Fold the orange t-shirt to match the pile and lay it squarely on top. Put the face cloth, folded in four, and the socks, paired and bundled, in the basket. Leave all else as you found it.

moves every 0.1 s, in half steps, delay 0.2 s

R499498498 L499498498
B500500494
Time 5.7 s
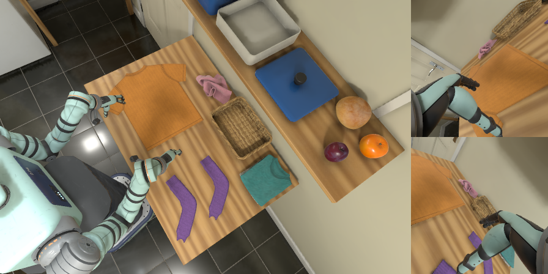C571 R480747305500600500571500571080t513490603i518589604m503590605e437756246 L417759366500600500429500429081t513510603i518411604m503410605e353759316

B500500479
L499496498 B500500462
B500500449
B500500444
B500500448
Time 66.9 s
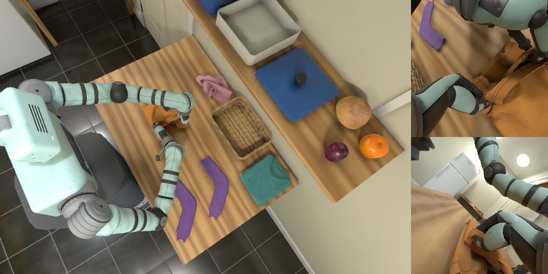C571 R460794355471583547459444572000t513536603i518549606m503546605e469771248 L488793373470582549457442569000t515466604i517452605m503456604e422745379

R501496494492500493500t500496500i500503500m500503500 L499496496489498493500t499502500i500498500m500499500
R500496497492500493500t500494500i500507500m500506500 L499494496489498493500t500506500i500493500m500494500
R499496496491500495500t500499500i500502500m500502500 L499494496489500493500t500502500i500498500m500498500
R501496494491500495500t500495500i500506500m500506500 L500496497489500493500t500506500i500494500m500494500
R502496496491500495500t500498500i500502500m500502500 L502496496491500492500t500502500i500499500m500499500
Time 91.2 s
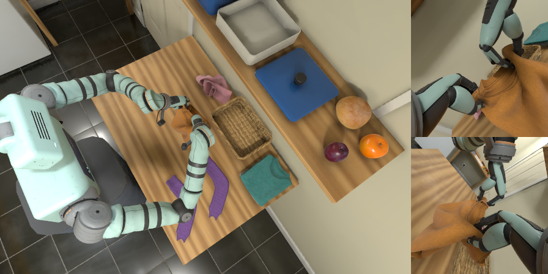C571 R513746339518598511474494596004t520531604i525548605m504547605e499741249 L495746360517598511413520455000t508462602i519455605m503449606e419743384

B498441501
B497437501
B497434500
B497432500
B497432500
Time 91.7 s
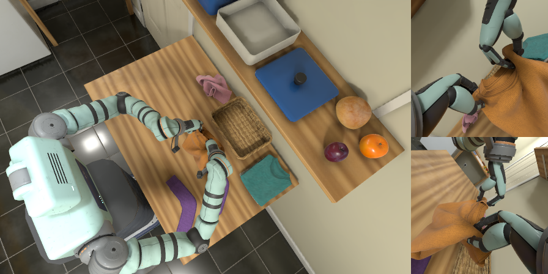C571 R527746314518598511474494596004t520531604i525548605m504547605e512741227 L509746335517598511413520455000t508462602i519455605m503449606e431743362

B497434500
B497437500
B497442501
B497447501
B498454500
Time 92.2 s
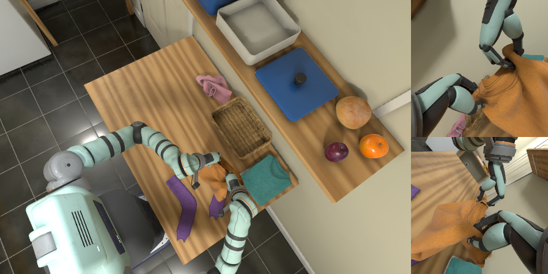C571 R547746279517598512474493596004t520531604i525548605m504547605e533741190 L530746299517598512413520455000t508462602i519455605m503449606e452743324

B498461500
B498469500
B499478500
B500489500
hold
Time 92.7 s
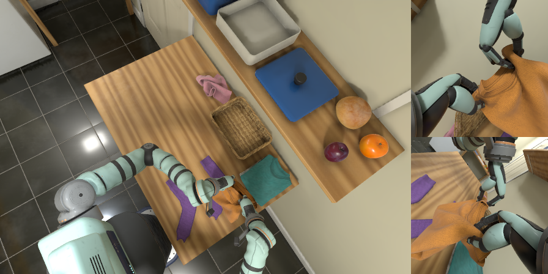C571 R557746261517598512474493596004t520531604i525548605m504547605e542741175 L540746282517598512413520455000t508462602i519455605m503449606e461743309

hold
hold
hold
hold
hold
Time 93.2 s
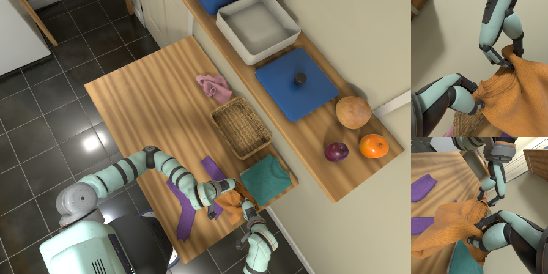C571 R558746260518598511474494596004t520531604i525548605m504547605e543741172 L541746280517598511413520455000t508462602i519455605m503449606e463743307

hold
hold
hold
hold
hold
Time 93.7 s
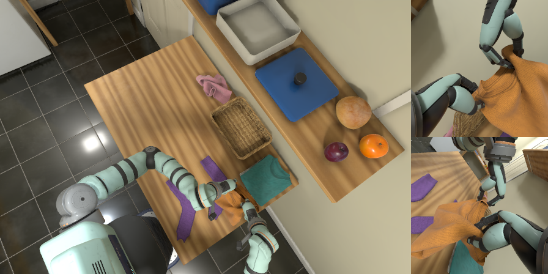C571 R558746259517598511474494596004t520531604i525548605m504547605e543741172 L541746280517598511413520455000t508462602i519455605m503449606e463743307

R514500512502500496500 L514500512502500496500
R533502525504500492500 L531502526503500495500
R538504531504500492500 L536504532505502493500
R538506531504500492500 L536504532504502492500
R537504530505500491500 L538502531504500492500
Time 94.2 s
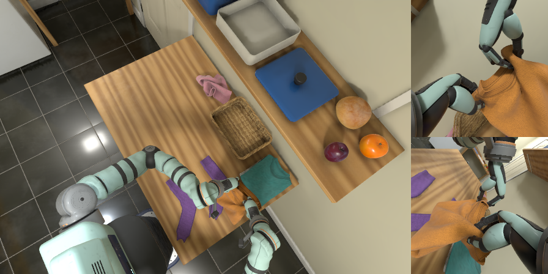C571 R563747263520597513473493596004t520531604i525548605m504547605e543741177 L546747283519597513413523455000t508462602i519455605m503449606e463741308

R535502528505500491500 L537502530504500492500
R537502527505500491500 L537504530504500492500
R538502528505500491500 L538504531505502493500
R538504531505500491500 L536502532505502493500
R535502528505500491500 L534502529504500492500
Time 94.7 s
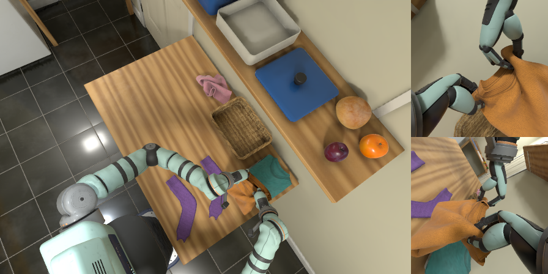C571 R574749271527595517473491596004t520531604i525548605m504547605e542739184 L557749292525595516415530457000t508462602i519455605m503449606e464738309

R520500515 L519500518
R505498503502500496500
R499496498
hold
hold
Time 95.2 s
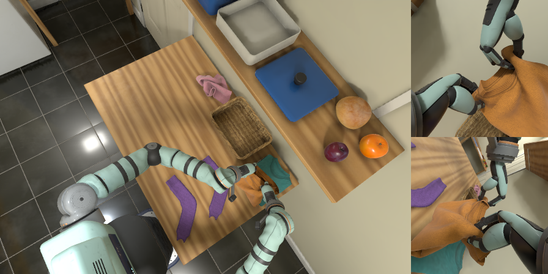C571 R581750276532593519472490595004t520531604i525548605m504547605e541737188 L563750297529594518416534458000t508462602i519455605m503449606e465737309

R499496498
L498496501
Re501508507 L497494500e505500506
R496494498e503514507 Le506506508
Re509514505 Le509512505
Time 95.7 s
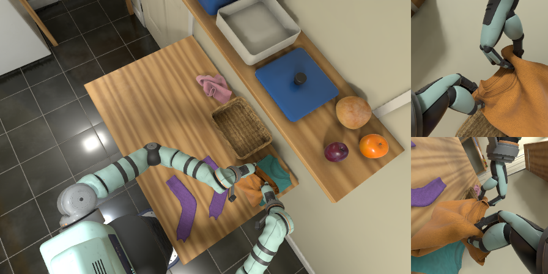C571 R581750276532593519472490595004t520531604i525548605m504547605e541737188 L563750297529594518416534458000t508462602i519455605m503449606e465737309

Re511512504 L499492498e511514504
R499494498e512516506 Le512520506
Re515518506 Le513522507
Re516520507 Le516524507
Re519522508 Le518526506
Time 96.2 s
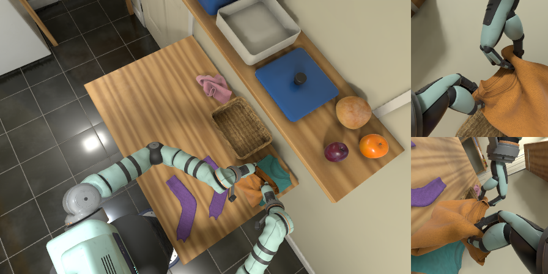C571 R581749276532593519472490595004t520531604i525548605m504547605e543741189 L563750297529594518416534458000t508462602i519455605m503449606e467740310

R496494498e520524509 L497492500e521528506
Re520524509 Le522530508
Re523522510 Le523530507
R499494498e522522511 Le525530506
Re522522511 Le525530506
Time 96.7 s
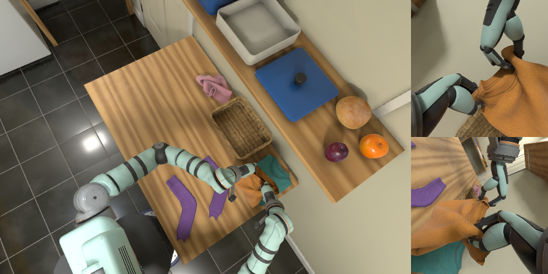C571 R580749276532593519472490595004t520531604i525548605m504547605e549748190 L563749297529594518416534458000t508462602i519455605m503449606e472748313

Re522522511 Le525528506
Re521522514 Le527528504
Re523522512 Le527530504
Re523522512 L496496498e529530505
Re521522514 Le531530503
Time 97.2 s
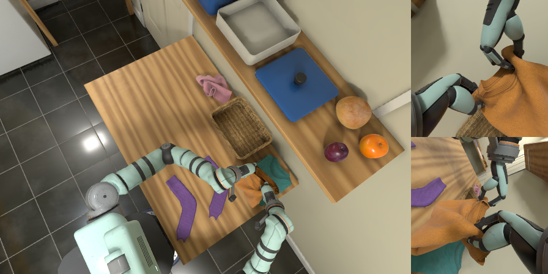C571 R581749276532593519472490595004t520531604i525548605m504547605e556755193 L563749297529594518416534458000t508462602i519455605m503449606e481758314

Re521522514 Le531528501
R496496498e521520514 L496496498e530526502
R496498498e517518512 Le525522503
Re513516513 L497496500e520518502
Re509514511 L497496500e516516500
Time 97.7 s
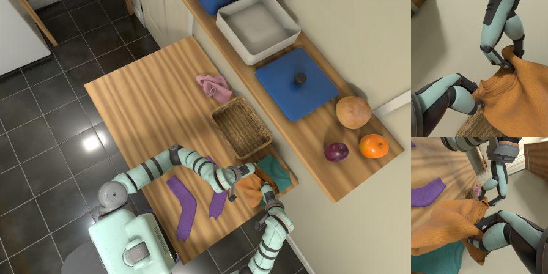C571 R581749276532593519472490596004t520531604i525548605m504547605e562760196 L563749297529594518416534458000t508462602i519455605m503449606e488764315

R497498500e508512509 L496500498e513514500
R499500498e505510506 Le508512501
Re504510505
hold
hold
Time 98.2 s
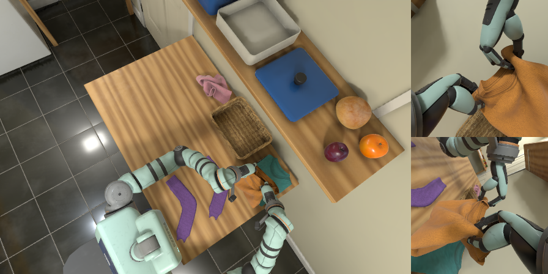C571 R581749276532593520472490595004t520531604i525548605m504547605e565762198 L563749297529594518416534458000t508462602i519455605m503449606e493768315

hold
hold
hold
hold
hold
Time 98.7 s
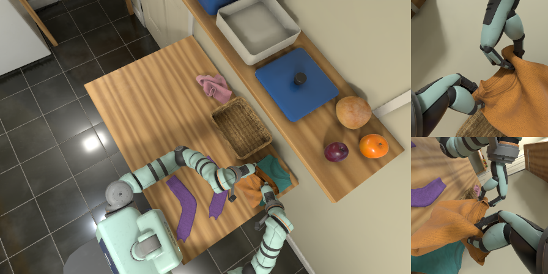C571 R580749276532593520472489595004t520531604i525548605m504547605e565763198 L563749297529594518416534458000t508462602i519455605m503449606e493768315

hold
hold
hold
hold
hold
R511504501 L510502502
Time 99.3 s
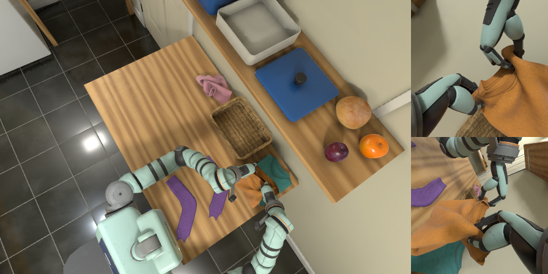C571 R581750276532593520472489595004t520531604i525548605m504547605e565763198 L563750297529594518416534458000t508462602i519455605m503449606e493768315

R525508506 L522508505
R529512507502500499500 L528512506
R528512509 L528512509499498498500
R526512510500498497500 L526512510
R525512508 L523512510
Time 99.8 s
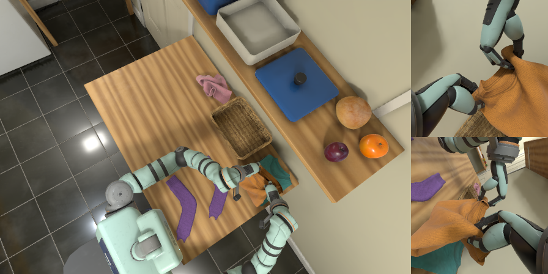C571 R586752278532593520472489595004t520531604i525548605m504547605e565764199 L569752298529594518416534457000t508462602i519455605m503449606e493768314

R523514510 L524514511
R523516512 L524514514
R524516514 L523514515500498500500
R523514515502500499500 L521516516
R521514514 L520516515498500501500
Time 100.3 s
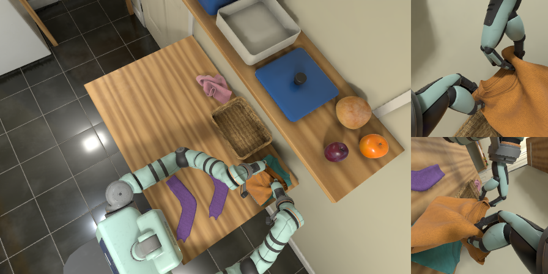C571 R594757281532592520471489595004t520531604i525548605m504547605e564764202 L576757302529594518416534456000t508462602i519455605m503449606e494768314

R518516513 L520516515498500501500
R518516513 L521516516
R520516515 L521518516499498498500
R518516513 L520518515497498500500
R517518512 L518518516
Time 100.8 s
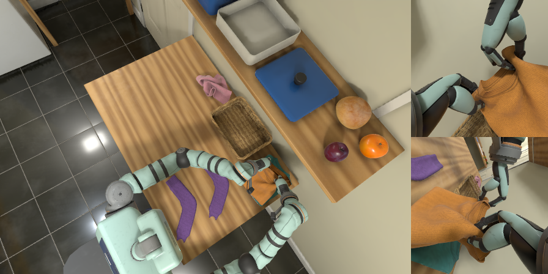C571 R600762286532592521471489595004t520531604i525548605m504547605e562764205 L583762306527595517416532455000t508462602i519455605m503449606e494768313

R516520513 L518520513498500501500
R516522513 L517522512
R516522513 L516522513500498500500
R514522512 L514524514498498501500
R513522510500500500500 L513524513
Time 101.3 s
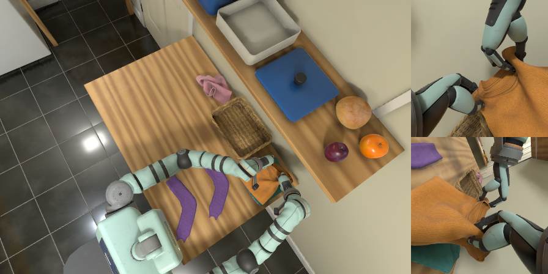C571 R607769290532592521471489595004t520531604i525548605m504547605e560763210 L590769310526595516417530454000t508462602i519455605m503449606e495769311

R512524508 L513524510
R510524510 L512526511498498501500
R509526508499500498500 L510526510
R508528507498500501500 L509526508498500501500
R505524506 L506524508
